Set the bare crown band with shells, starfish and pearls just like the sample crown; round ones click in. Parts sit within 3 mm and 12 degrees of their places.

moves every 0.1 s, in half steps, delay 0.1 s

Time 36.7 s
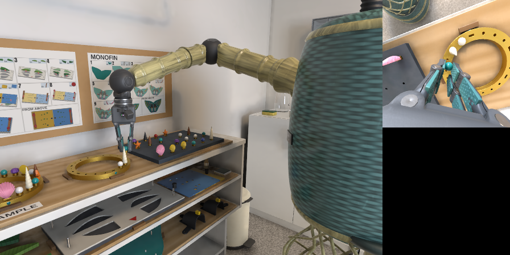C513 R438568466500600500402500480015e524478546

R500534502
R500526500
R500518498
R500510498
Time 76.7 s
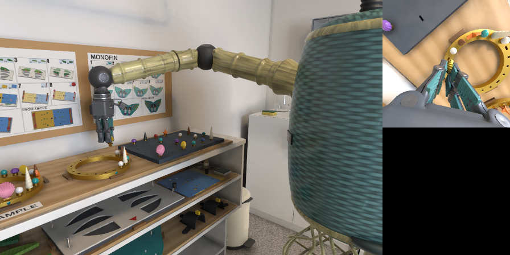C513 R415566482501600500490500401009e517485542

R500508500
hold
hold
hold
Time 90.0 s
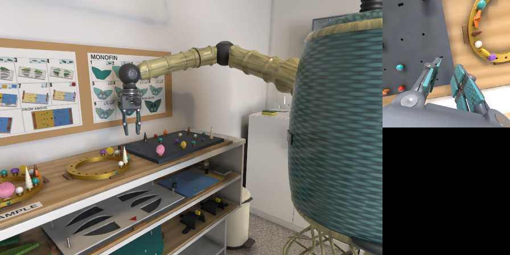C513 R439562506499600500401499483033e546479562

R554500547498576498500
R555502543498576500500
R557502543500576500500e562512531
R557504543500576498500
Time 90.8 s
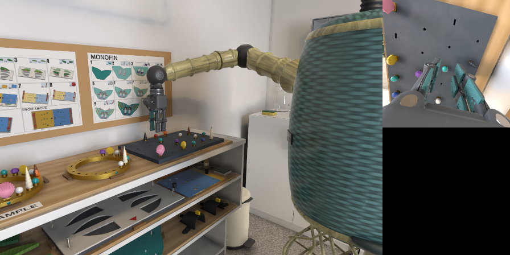C513 R463564526500600500442500581033e573483574

R517524513500524500500
R506520502
R500512498
R500506498
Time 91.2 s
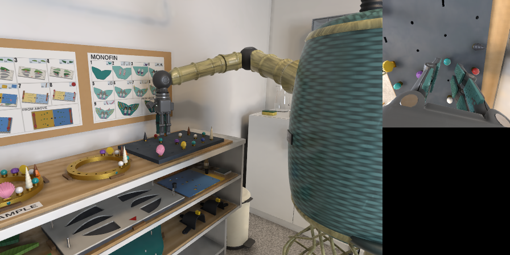C513 R467569528500600500455500589033e575484575

R500502498
hold
hold
R502510498
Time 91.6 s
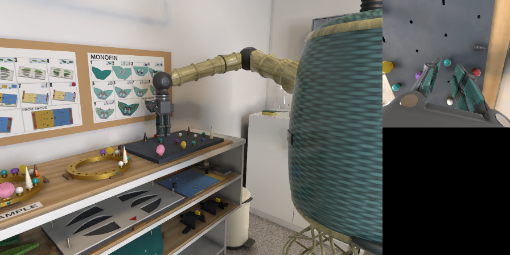C513 R466570528500600500455500589033e575484575

R504520498
R504524500
R504522500
R502518498
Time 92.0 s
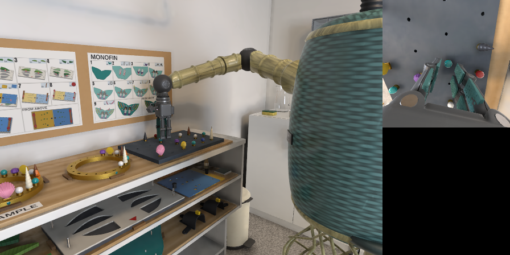C513 R467574528500600500455500589033e574486576

R500514498
R500508500
R500504500
hold
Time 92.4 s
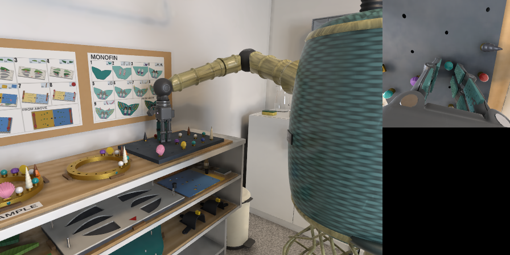C513 R467577528500600500455500589033e574486576

hold
hold
R502500498500500500466
hold
hold
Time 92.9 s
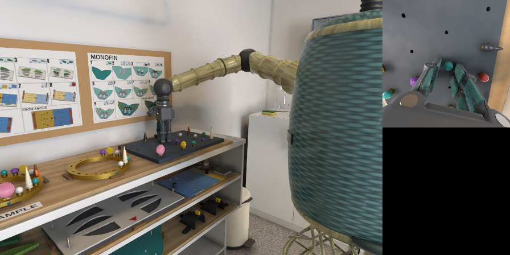C513 R467577528500600500455500589031e574487576

hold
hold
hold
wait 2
R500474498
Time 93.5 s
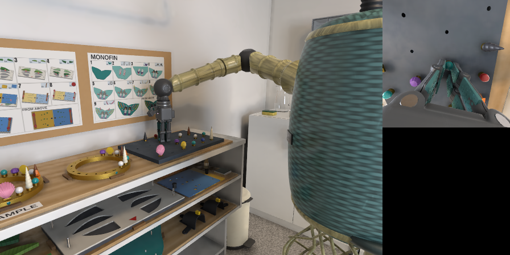C513 R467577528500600500455500589015e574487576

R494452496500506500500
R476442478500530500500
R455444462500556498500
R440460451500570498500e432462466
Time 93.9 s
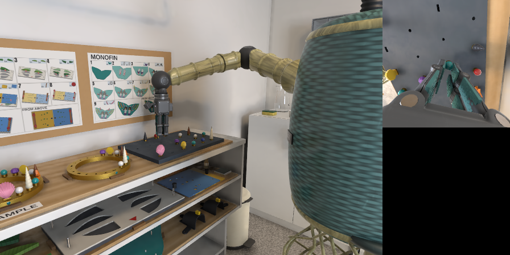C513 R464567525500600500470500595015e573483574

R436474449500576500500e429468464
R440484449500576500500e429468460
R440488449500578500500e429466456
R436490447500578500500e431470454
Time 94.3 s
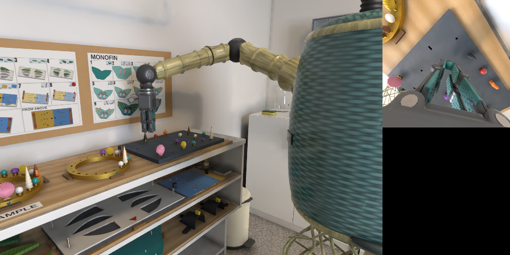C513 R450562514501600500527500596015e557475566

R436490447500578502500e432474452
R436494447502578502500
R438496449500576502500
R438498449500578500500
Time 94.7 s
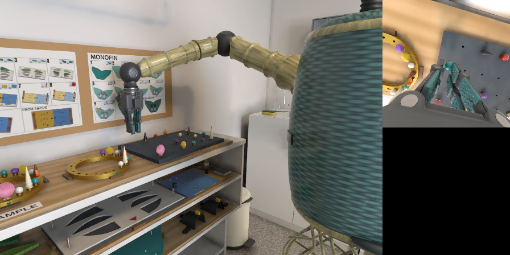C513 R434561501500600500581500559015e538467552

R438498449500578500500
R438498449500578502500
R438500449500578502500
R438502449500578500500
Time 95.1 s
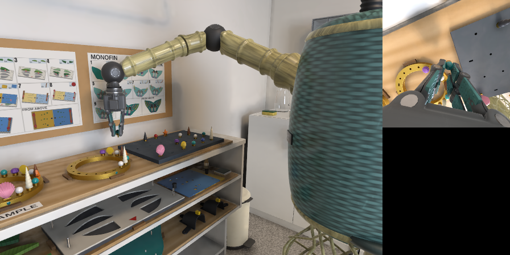C513 R422561492500600500600500510015e527464542

R438504449500576500500
R440508451502574502500
R443512455502570502500e449504438
R453516460500560502500
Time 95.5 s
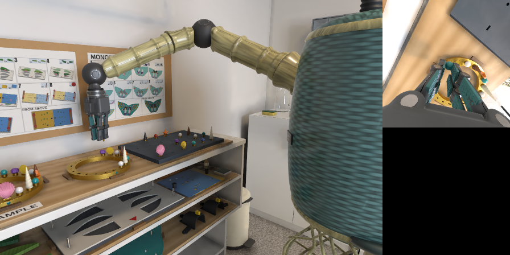C513 R408562480501600500589500454015e514462526

R464524471500546502500
R481524484500524500500
R494520496500508500500
R500514500
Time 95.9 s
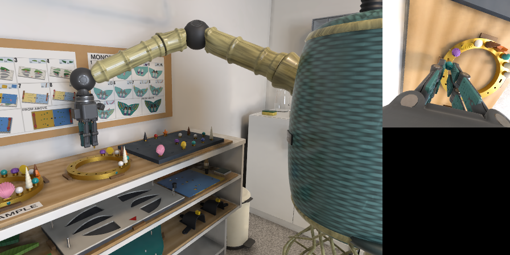C513 R401568475500600500572500430015e506465517

R500508498
R500502498
hold
hold
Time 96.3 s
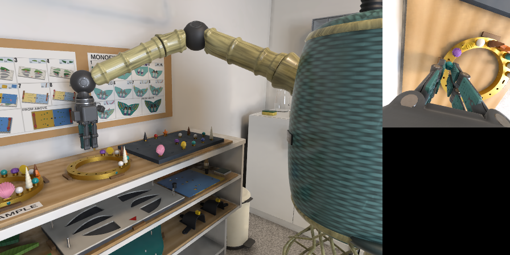C513 R401569475500600500572500430015e505465517

hold
R500514498
R502528498
R502532498
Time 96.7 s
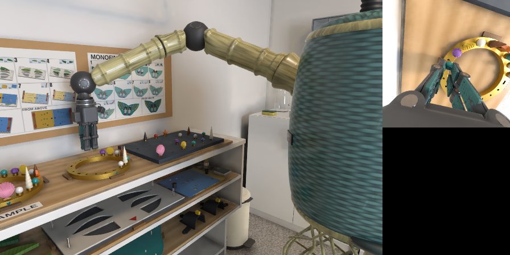C513 R402572475500600500572500430015e505466517

R500524498
R500514498
R500508498
hold
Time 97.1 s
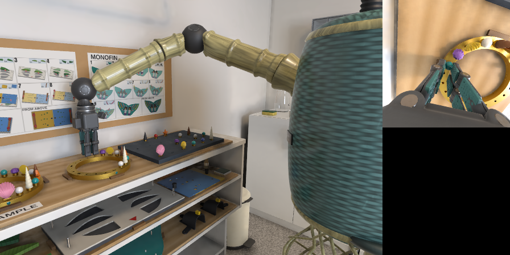C513 R402576475500600500572500430015e504468517

R500502500
hold
hold
R500506500
R500514500
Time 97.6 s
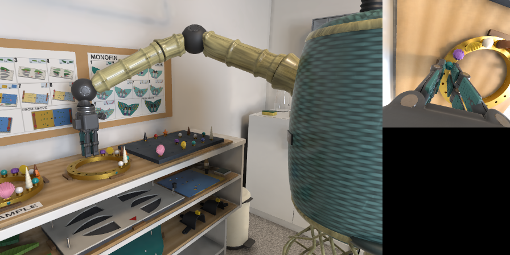C513 R402576475500600500572500430015e504468517

R500518500
R500516500
R500516500
R500514500
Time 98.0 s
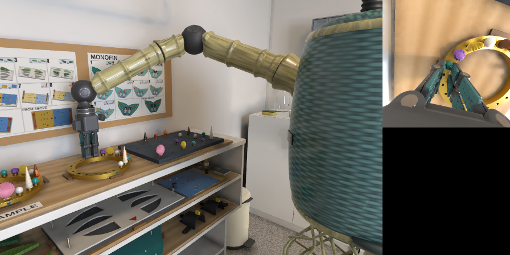C513 R402578475501600500572500430015e503469516

R500506500
R502498500
R502494500
R500492500
R500492500
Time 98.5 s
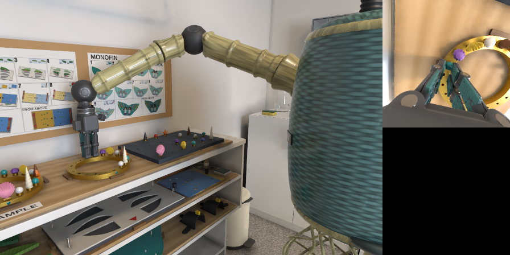C513 R402577475500600500572500430015e504469517

hold
hold
hold
R500502500
R500506500
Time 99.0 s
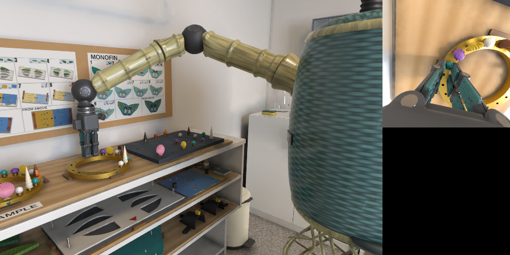C513 R402577475500600500572500430015e504468517

R500506500
hold
hold
hold
R500502500500500502518
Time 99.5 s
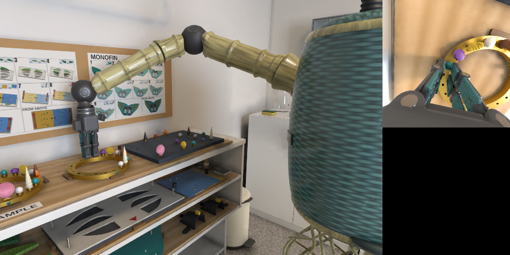C513 R402578475500600500572500430015e503469516

hold
hold
hold
hold
hold
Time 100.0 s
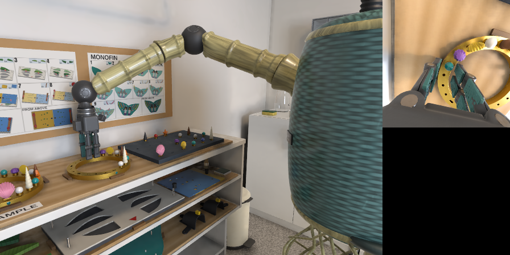C513 R402578475500600500572500430033e503469517

R504476500
R512456503500498500500
R539448515500496500500
R568452528500494500500
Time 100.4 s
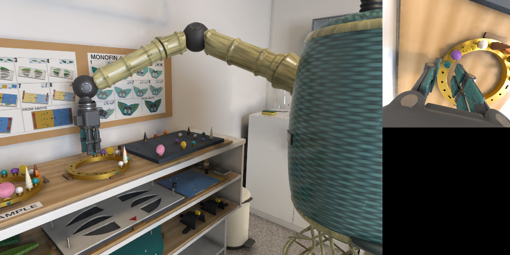C513 R404572475500600500573500431033e505466518

R587462537500492500500
R595474540500490498500
R595484538500490498500
R597488538500492498500
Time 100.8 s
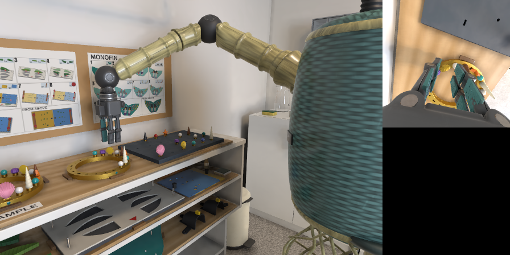C513 R425564484499600500577501437033e524455533

R599490542500492498500
R599492544498490498500e583492565
R599494542500490498500e585500565
R599496542500490498500e586500559
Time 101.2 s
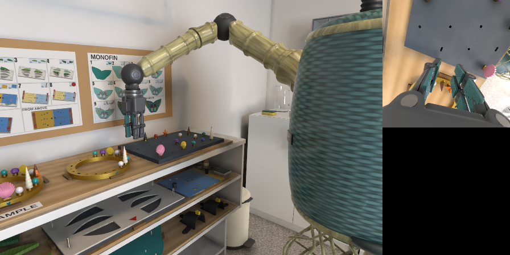C513 R444562493499600500581501441033e538452543

R597496540500490498500e588502553
R597498538500492498500e590508553
R599500540500492498500
R599500542500490498500
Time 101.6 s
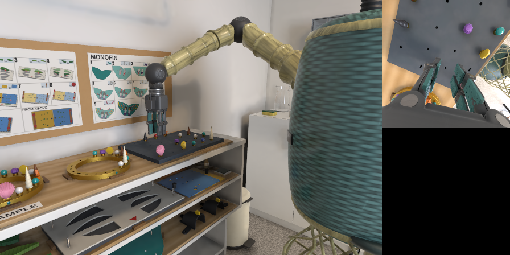C513 R468561503499600500585501448033e564453559

R599502540500490498500
R597504540500490498500
R597504540502490496500
R597506540502492496500e611566547
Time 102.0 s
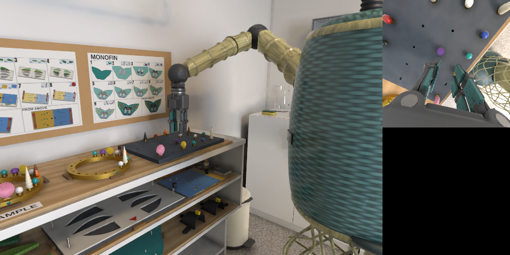C513 R487562511499600499589501454033e582459568

R591510537500492498500e613584545
R583514537500492498500e605596539
R568520528500494498500e586608533
R549526518502494498500e560612527
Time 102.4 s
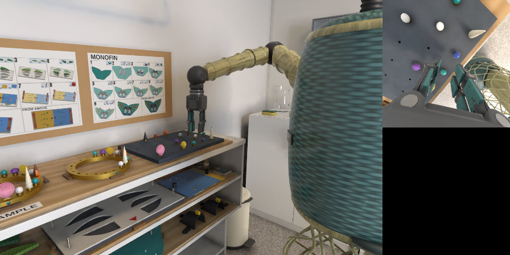C513 R508565520499600499591501460033e611484579

R525526510e525572514
R508522505e502528504
R500514500e494512502
Re496514502
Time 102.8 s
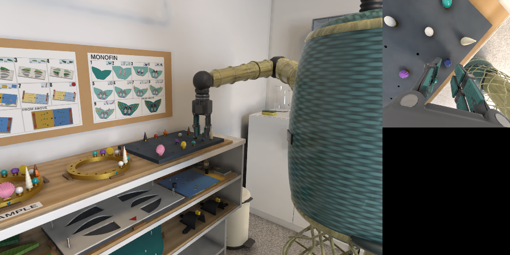C513 R511570522500600500592500461033e615495582

R502502498
hold
hold
R498498498
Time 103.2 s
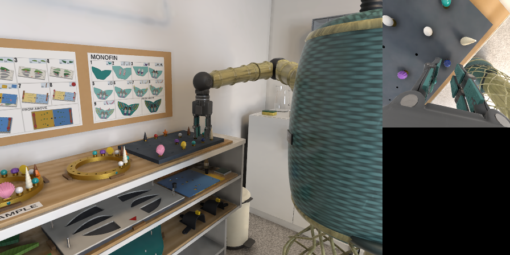C513 R512570522500600500592500461033e615497582

R498500498
R500512498
R500526496
R498528496
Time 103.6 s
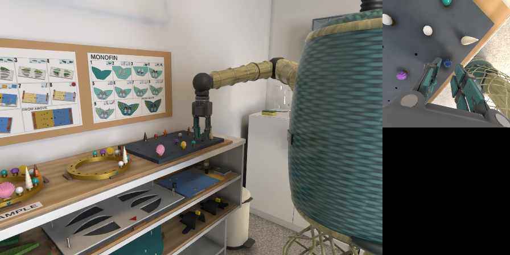C513 R511573521500600500592500461033e614496582

R500524498
R500516498
R500508498
hold
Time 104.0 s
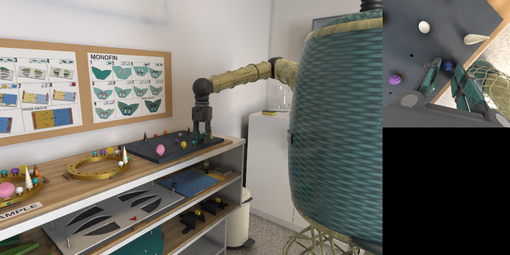C513 R511577521500600500592500461033e613496582

hold
hold
R500500500500500500467
hold
hold
